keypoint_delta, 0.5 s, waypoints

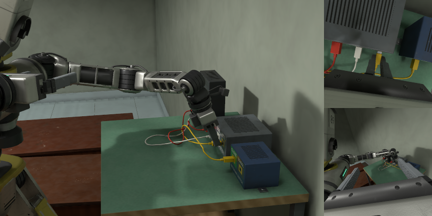R -241 231 813, 42 7 90, 90 -8 -42, 110. L 156 547 1163, 36 93 5, 14 0 -99, 14. Base. Camera 1462, -1 35 94, 100 2 0

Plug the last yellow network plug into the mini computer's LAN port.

R501500500500500500500499500 L512501502506498514510498486 B500500500
